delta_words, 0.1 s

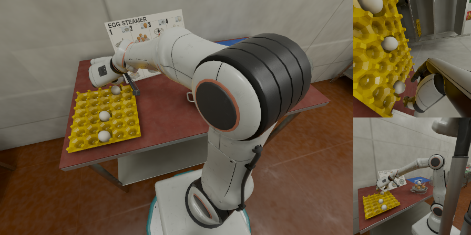R -313 475 562, -16 74 65, -96 2 -26, 33, tips 21 29 177, 22 104 178, 9 62 105, -14 57 94, -31 56 85. Base. Camera 565, 0 80 60, 100 0 0

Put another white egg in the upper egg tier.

R right 1 down 8 close 1t500500500i500500500m500500500r500499500l500500500 B500500500
